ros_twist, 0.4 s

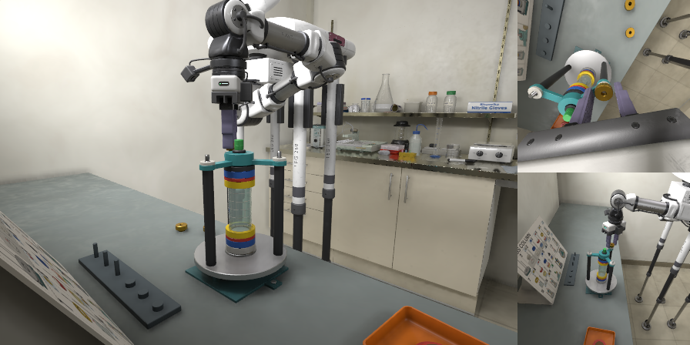R 644 314 240, 0 0 -100, -82 -58 0, 36. Base. Camera 1073 735 302, -76 -62 -20, -63 78 0

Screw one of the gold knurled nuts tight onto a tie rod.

twist: {linear: {x: 0.000, y: 0.000, z: 0.000}, angular: {x: -0.01, y: 0.00, z: 2.22}}
gripper: {position: 0.036}
cmd_vel: {linear: {x: 0.000, y: 0.000}, angular: {z: 0.000}}
